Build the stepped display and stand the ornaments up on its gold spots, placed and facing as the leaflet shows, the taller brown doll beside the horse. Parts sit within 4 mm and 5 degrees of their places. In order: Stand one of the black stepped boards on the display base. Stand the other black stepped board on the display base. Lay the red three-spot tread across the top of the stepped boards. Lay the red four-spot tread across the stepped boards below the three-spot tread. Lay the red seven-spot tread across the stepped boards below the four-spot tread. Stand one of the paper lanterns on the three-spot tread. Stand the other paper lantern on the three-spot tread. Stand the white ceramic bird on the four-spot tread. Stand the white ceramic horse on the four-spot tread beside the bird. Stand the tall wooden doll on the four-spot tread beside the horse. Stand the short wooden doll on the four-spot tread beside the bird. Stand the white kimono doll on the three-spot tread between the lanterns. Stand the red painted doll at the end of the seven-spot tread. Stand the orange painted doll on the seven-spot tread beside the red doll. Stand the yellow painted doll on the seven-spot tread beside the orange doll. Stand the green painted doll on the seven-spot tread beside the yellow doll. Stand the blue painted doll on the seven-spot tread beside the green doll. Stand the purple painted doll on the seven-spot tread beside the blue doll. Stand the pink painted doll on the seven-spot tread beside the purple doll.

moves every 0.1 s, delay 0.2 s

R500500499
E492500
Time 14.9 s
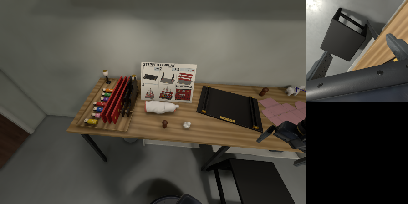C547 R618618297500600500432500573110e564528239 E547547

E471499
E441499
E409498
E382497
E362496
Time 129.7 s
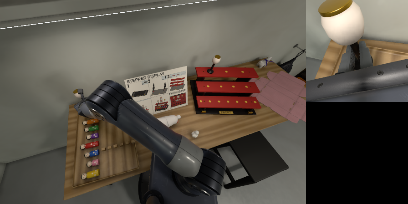C557 R393661361448558563575495566012e476563296 E506557

R543465494496500498500
R546467496496501499500
R549473498496501499500
R551478500496502499500
R554483503496503499500
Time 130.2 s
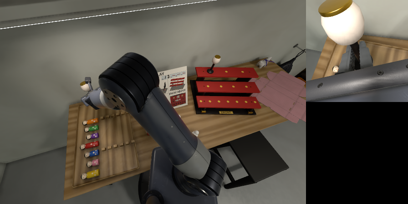C557 R415642358450564558574498567012e496542291 E506557

R555489505496504499500
R557493508496505499500
R556497509496506499500
R555500509496507500500
R553500509497507500500
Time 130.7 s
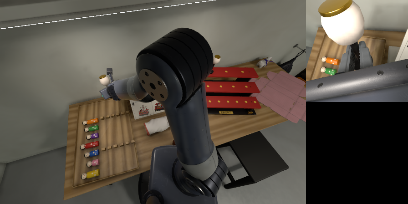C557 R442635360454569556578501562012e511533288 E506557

R537499507498505500500
R520500504499503500500
R512500502499502500500
R511499501499502500500
R512499502
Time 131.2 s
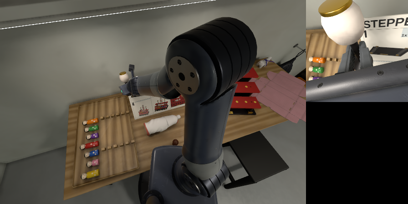C557 R464636364460571557584504554012e521529287 E506557

R512499502500502500500
R512499502500502500500
R512499502500502500500
R512499502500502501500
R512500501500502501500
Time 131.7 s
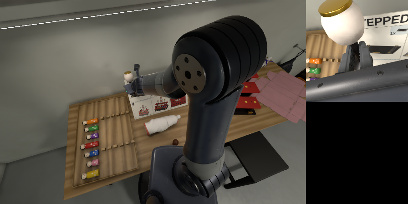C557 R470636365461572558586505551012e523528287 E506557

R512500501
R512499501500502500500
R513499501499502501500
R513499502499502501500
R512499502499502500500
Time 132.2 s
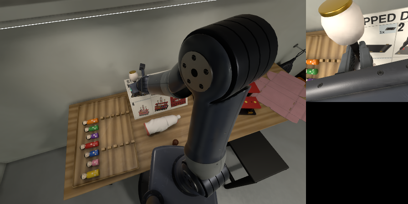C557 R476636367463572559588506548012e526528286 E506557

R512499502499502500500
R513499502499502500500
R513499502500502500500
R512499502500502500500
R520499503500504501500
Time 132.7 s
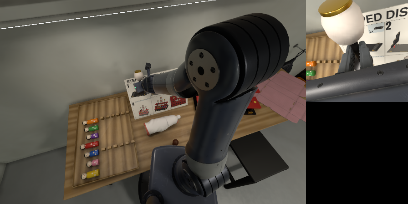C557 R482636368464572560589507545012e528527286 E506557

R538499507500507502500
R553499510500510503500
R557499511501512502500
R557498511502512502500
R556498511503512502500
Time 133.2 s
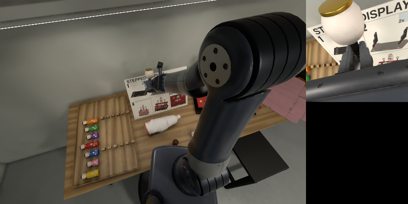C557 R502636372470571564594510533012e535526286 E506557

R556498511503512501500
R556498511503512501500
R557498511504512501500
R557498511505512500500
R557498511505512500500
